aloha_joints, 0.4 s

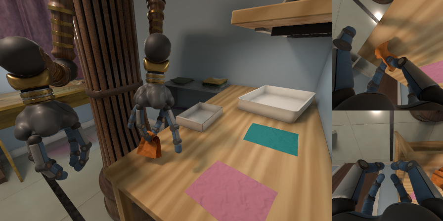R joints -20 -17 49 118 17 -97 -69, 411 -486 888, 18 0 -98, 68 72 12, 33, tips 0 -26 179, 26 0 179, 0 26 178, -26 0 179. L joints -59 18 15 86 3 -97 -45, 481 -244 893, 0 -19 -98, -1 98 -19, 0, tips 0 7 180, 116 0 177, 0 -12 180, -116 0 177. Torso joints 547. Base. Camera 825 -540 1178, -62 68 -40, 75 66 -4
[-1.023, 0.320, 0.265, 1.507, 0.057, -1.685, -0.787, 0.00, 0.000, 0.007, 0.180, 0.116, 0.000, 0.177, 0.000, -0.012, 0.180, -0.116, 0.000, 0.177, -0.354, -0.301, 0.864, 2.067, 0.305, -1.694, -1.207, 0.17, 0.000, -0.026, 0.179, 0.026, 0.000, 0.179, 0.000, 0.026, 0.178, -0.026, 0.000, 0.179, 0.547, 0.000, 0.000, 0.000]

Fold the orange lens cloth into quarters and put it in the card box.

[-1.001, 0.244, 0.284, 1.600, 0.122, -1.664, -0.824, 0.00, 0.000, -0.008, 0.171, 0.115, 0.000, 0.177, 0.000, 0.010, 0.167, -0.115, 0.000, 0.177, -0.354, -0.301, 0.864, 2.067, 0.305, -1.694, -1.207, 0.17, 0.000, -0.026, 0.179, 0.026, 0.000, 0.179, 0.000, 0.026, 0.178, -0.026, 0.000, 0.179, 0.546, 0.000, 0.000, 0.000]
